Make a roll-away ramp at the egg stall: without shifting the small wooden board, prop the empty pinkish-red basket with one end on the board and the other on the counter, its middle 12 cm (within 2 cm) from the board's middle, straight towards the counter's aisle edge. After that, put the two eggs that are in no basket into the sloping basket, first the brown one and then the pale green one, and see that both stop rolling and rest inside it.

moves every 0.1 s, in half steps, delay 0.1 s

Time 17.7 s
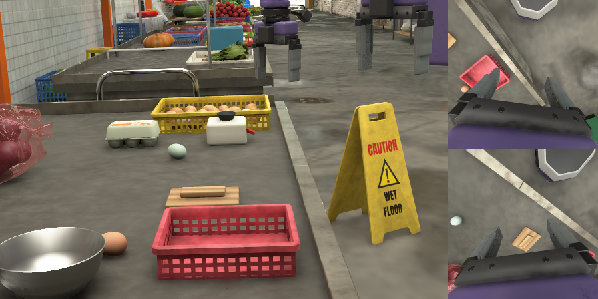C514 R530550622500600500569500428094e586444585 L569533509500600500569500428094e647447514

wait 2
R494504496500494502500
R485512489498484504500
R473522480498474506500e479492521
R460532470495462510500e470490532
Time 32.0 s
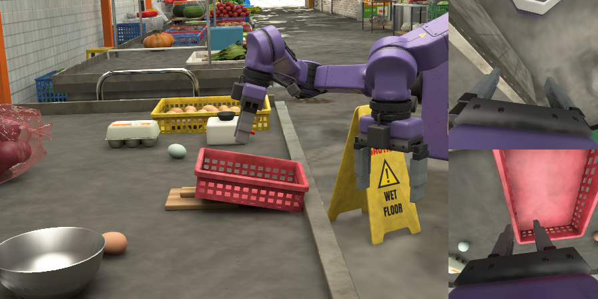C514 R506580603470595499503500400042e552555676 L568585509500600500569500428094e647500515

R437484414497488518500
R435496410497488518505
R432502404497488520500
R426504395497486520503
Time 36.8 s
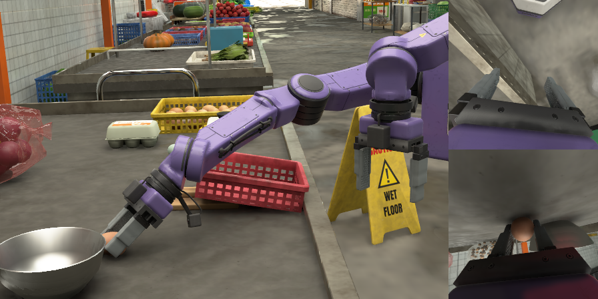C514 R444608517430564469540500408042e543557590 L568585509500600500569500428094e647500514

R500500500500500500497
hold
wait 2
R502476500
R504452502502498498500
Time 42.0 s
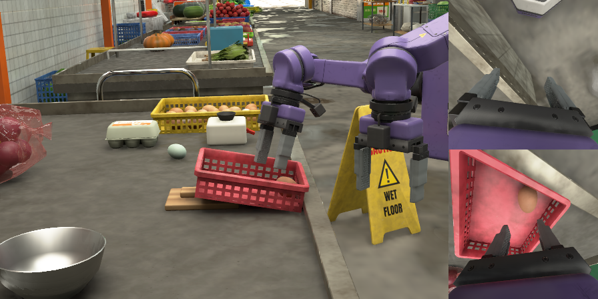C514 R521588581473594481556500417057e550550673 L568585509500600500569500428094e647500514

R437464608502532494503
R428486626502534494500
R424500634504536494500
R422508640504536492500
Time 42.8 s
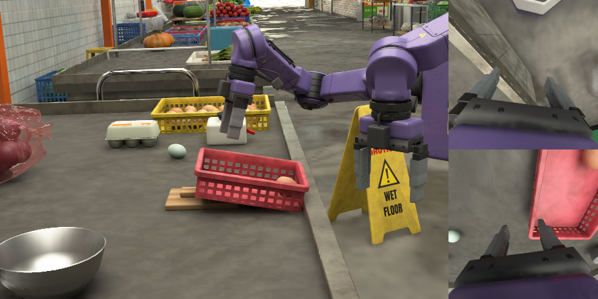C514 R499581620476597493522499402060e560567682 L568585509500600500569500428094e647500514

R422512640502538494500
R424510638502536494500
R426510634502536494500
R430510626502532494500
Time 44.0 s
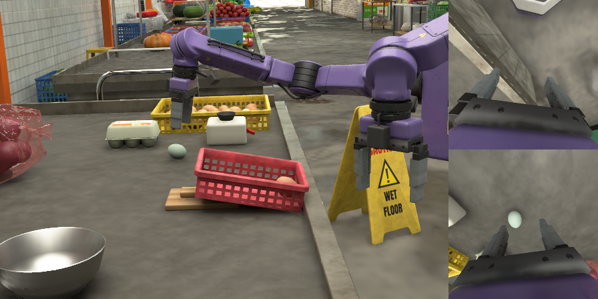C514 R467586677486599503471499404066e554558678 L568585509500600500569500428094e647500515

R484546531502512500500
R493538516
hold
hold
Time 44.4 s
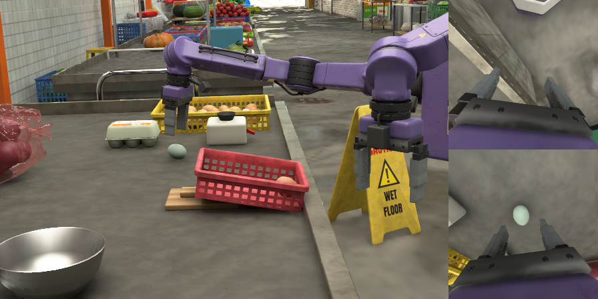C514 R463593683488599505464500407066e552555676 L568585509500600500569500428094e647500515

hold
hold
R500520500500500500497
R498540502
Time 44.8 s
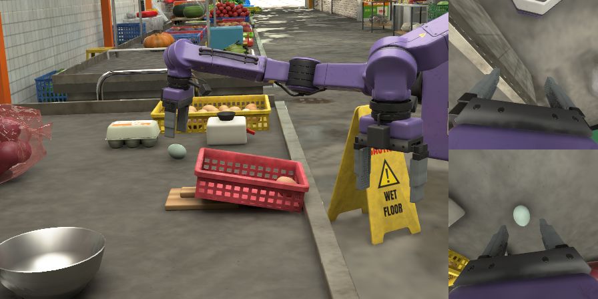C514 R463594683487599505464500407066e553555677 L568585509500600500569500428094e647500515

R498562502500500500497
R498570502
R498568502
R500558502
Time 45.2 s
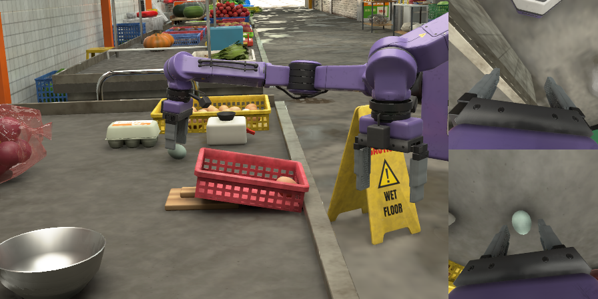C514 R463604684487599506464501407060e553557677 L568585509500600500569500428094e647500515

R500538502
hold
R500506500498500500497
hold
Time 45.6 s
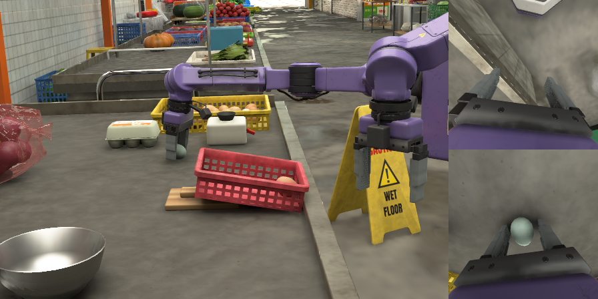C514 R462610684487599505464500407060e553558677 L568585509500600500569500428094e647500515

R500498500500500500497
hold
R500498500500500500497
hold
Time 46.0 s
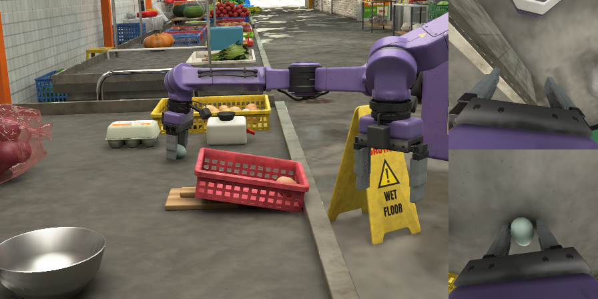C514 R462610684487599505464500407051e553558677 L568585509500600500569500428094e647500515

R500500500500500500497
hold
R500500498500500500497
hold
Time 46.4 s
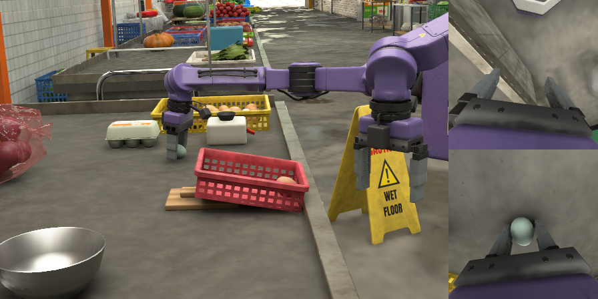C514 R462610684487599505464500407045e553558677 L568585509500600500569500428094e647500515

R500498500500500500497
R500498500
R500498500500500500497
hold
R502498500500500500497
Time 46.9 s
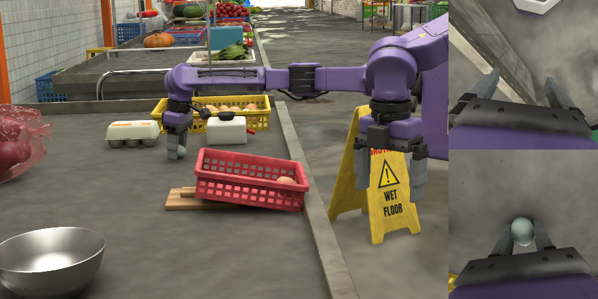C514 R462610684487599505464500407041e553558677 L568585509500600500569500428094e647500515

hold
hold
hold
R511494481
R522486463500498500500e519538513
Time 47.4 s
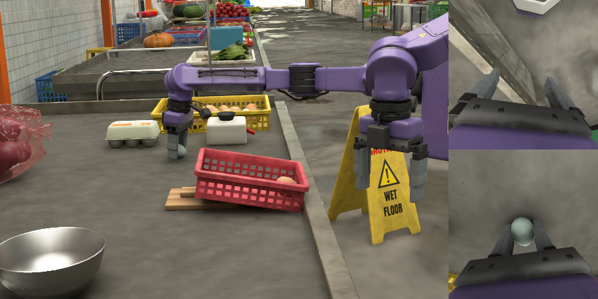C514 R462610684487599505464500407041e553558677 L568585509500600500569500428094e647500515

R533476444500496502500e527548520
R540468430500494502500
R549464421500494500500
R555462411500494500500
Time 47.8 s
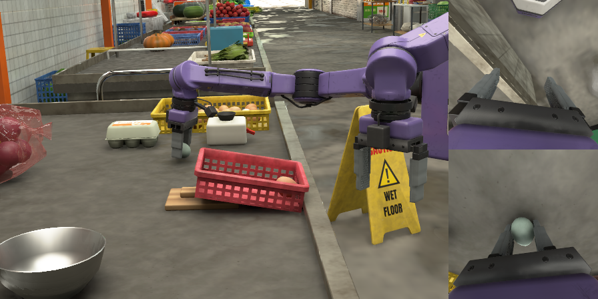C514 R467607676486599505465500406041e557564680 L568585509500600500569500428094e647500514

R564458402500492500500
R569454392500492500500
R573450384500490500500
R577448378500490498500
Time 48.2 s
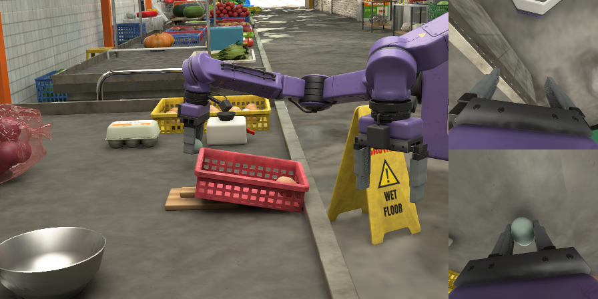C514 R477600661485599504469500405041e562568683 L568585509500600500569500428094e647500514

R580448373500490498500
R582446371500490498500
R584446369500490500500
R584446367500490500500
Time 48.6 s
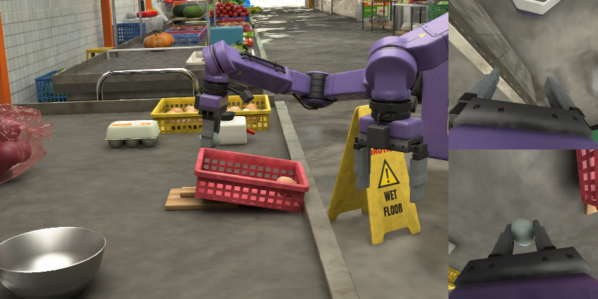C514 R489592640484599504474500403041e562566684 L568585509500600500569500428094e647500515

R584446367500490498500
R584446367500490498500
R584448369500490498500
R582454371498490500500
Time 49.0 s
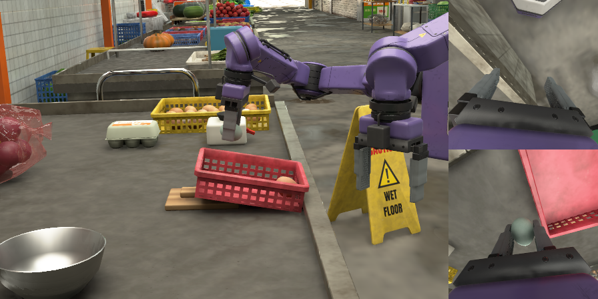C514 R503582619483599504480500402041e557558681 L568585509500600500569500428094e647500515

R573480386498490500500
R560512403498490500500
R542556432500492498500
R526590460500494498500
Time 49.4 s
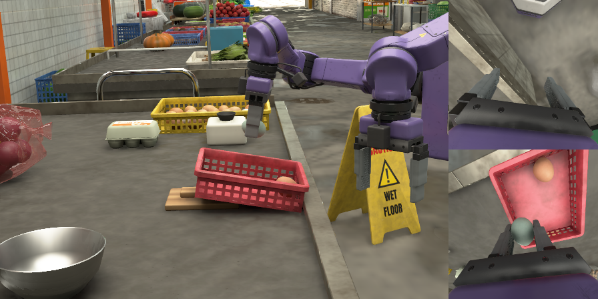C514 R515578599482598503485500401041e550550674 L568585509500600500569500428094e647500515

R513614481
R506620492498496500500
R502604496
R502578498
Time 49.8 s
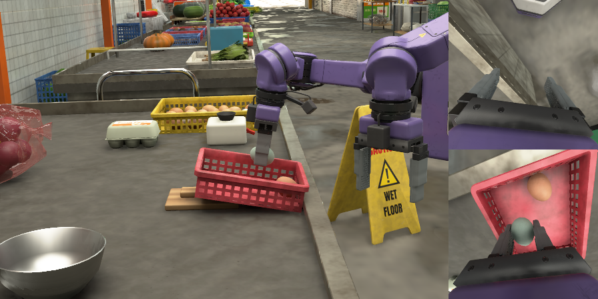C514 R518594594483599503488501401041e549551673 L568585509500600500569500428094e647500515

R502546500
hold
hold
R500502500
